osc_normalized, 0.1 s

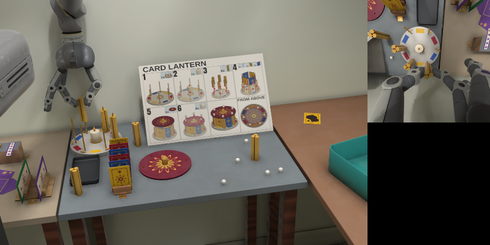R 712 49 131, -12 1 -99, -21 98 3, 14, tips 0 -20 175, 30 94 177, 0 17 177, -30 101 174. Camera -506 -407 688, 88 11 -46, 9 -99 -6

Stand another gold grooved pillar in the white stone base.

[0.000, 0.001, -0.064, 0.000, 0.006, 0.000, 1.00, 0.000, 0.000, 0.000, 0.000, 0.000, 0.000, 0.000, 0.000, 0.000, 0.000, 0.000, 0.000]
